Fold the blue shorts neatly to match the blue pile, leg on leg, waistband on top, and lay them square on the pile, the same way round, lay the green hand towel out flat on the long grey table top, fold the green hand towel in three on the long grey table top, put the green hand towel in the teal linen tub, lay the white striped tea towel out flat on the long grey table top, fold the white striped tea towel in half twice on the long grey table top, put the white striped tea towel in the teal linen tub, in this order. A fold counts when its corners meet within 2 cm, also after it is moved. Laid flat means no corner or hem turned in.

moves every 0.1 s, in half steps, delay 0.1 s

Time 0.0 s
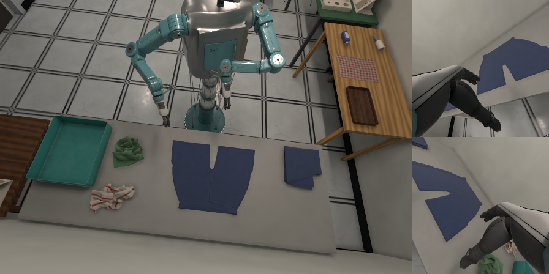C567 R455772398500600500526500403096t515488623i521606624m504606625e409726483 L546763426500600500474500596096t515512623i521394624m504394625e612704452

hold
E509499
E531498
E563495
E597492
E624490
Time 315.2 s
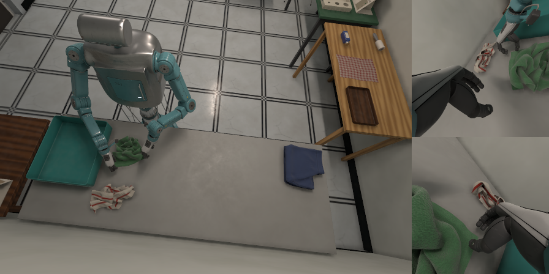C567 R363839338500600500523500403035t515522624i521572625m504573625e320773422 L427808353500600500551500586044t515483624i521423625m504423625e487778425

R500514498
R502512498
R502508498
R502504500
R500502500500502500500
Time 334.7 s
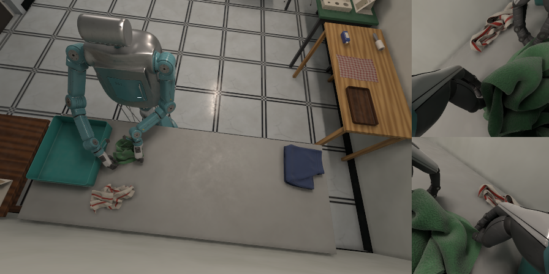C567 R363844341531595507534496406003t516539623i521557625m504557625e314770421 L404845354500600500484500599012t515466623i521439625m504439625e453784428

Lt500499501i500503500m500503500
Lt500499500i500502500m500501500
Lt501495499i500504499m500501500
Lt500499500i500502500m500502500
Li500501500m500501500
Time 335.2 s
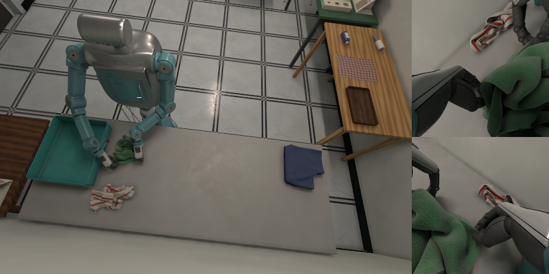C567 R363844341531595507534496406003t516539623i521557625m504557625e314770421 L404845354500600500484500599005t515462623i521443624m504441625e453784428

Lt500504502i500498501
Lt500502501i499500500
Lt500496499i500504499m500502500
Lt500501500i501500500m500499500
Lt500497499i500502499m500501499
Lt500503501i500498501m500499500
Lt500499500i500501500m500501500
Lt501494499i500504499m500502500
Lt501490497i499507497m500504499
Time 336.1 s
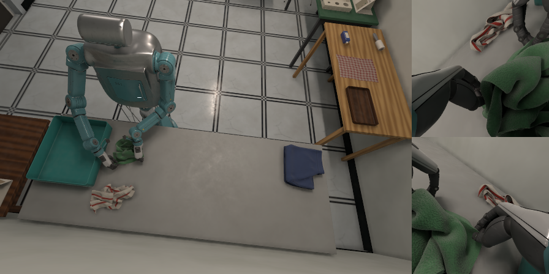C567 R363844341531595507534496406003t516539623i521557625m504557625e314770421 L404845354500600500484500599003t515461623i521444625m504442625e453784428

Li499506498
L500502500t499506502i500496501m500498501
Lt500502501i500499501m500499501
Lt501496499i500504499m500501500
Lt501494498i500506498
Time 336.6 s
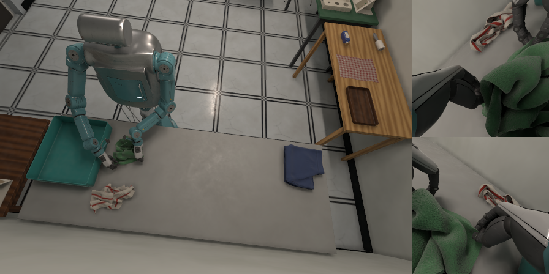C567 R363844341531595507534496406003t516539623i521557625m504557625e314770421 L404845354500600500484500599000t515457623i521445625m504444624e453784428

Lt501493498i500506498m500503499
Lt501494498
Li499505498
Lt502493498i499506498m500502499
hold
hold
Lt502493497i500507497m500502499
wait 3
L502502496
L501504492500502500500
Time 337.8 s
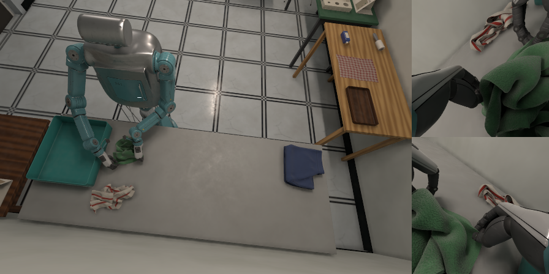C567 R363844341531595507534496406003t516539623i521557625m504557625e314770421 L404845354500600500484500599000t515455622i521447624m504447624e453784428

L501504488
L503502486500502500500
L503502484500502500500
L502504482500504500500
L502504482
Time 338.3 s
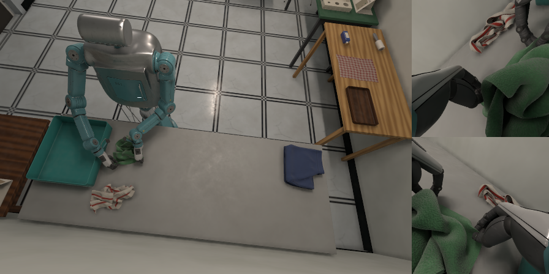C567 R363844341531595507534496406003t516539623i521557625m504557625e314770421 L404845351500600500485500599000t514455622i521447624m504447624e452784426

L504504482500504500500
L502504482
L502502482500504500500
L502504482
L504504482500502500500
